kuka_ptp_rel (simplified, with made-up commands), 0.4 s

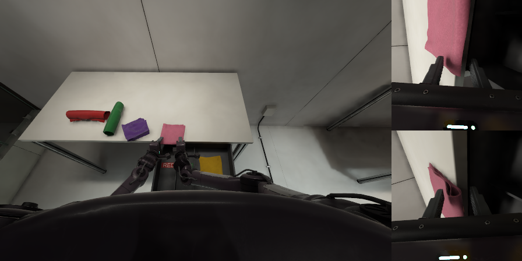R joints 24 -2 -89 52 43 -35 -35, 506 96 885, 84 13 -52, -53 0 -85, 45. L joints -12 25 -26 84 11 -9 -61, 506 214 884, 84 -12 -53, -53 1 -85, 45. Torso joints 944. Base. Head 0 58. Camera 123 2 1641, 53 0 -85, 0 -100 0

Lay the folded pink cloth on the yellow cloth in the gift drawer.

R: PTP_REL {A1 -0.32, A2 0.28, A3 -0.29, A4 1.31, A5 1.21, A6 -1.10, A7 -0.87}
R: GRIP(30.8)
L: PTP_REL {A1 -1.10, A2 0.63, A3 0.20, A4 1.47, A5 0.12, A6 -0.36, A7 0.17}
L: GRIP(30.9)
